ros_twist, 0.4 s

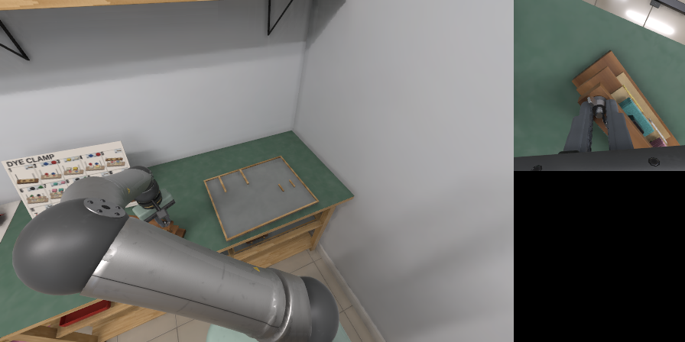R 478 276 912, 0 0 -100, -44 90 1, 13. Base. Camera 7 118 1549, 64 -28 -72, -39 -92 0

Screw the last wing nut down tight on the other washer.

twist: {linear: {x: -0.001, y: -0.002, z: 0.000}, angular: {x: 0.01, y: 0.00, z: -0.01}}
gripper: {position: 0.046}
cmd_vel: {linear: {x: 0.000, y: 0.000}, angular: {z: 0.000}}
